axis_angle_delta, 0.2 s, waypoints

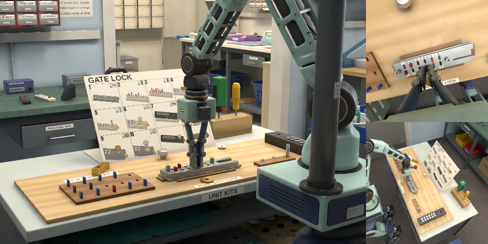R 404 142 936, -1 0 -100, 0 -100 0, 8. Base. Camera -841 912 1395, 84 -49 -23, -50 -86 0

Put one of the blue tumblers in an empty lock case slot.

position: 0.0 0.0 0.9; gripper: 1.9
base: 0.0 0.0 0.0
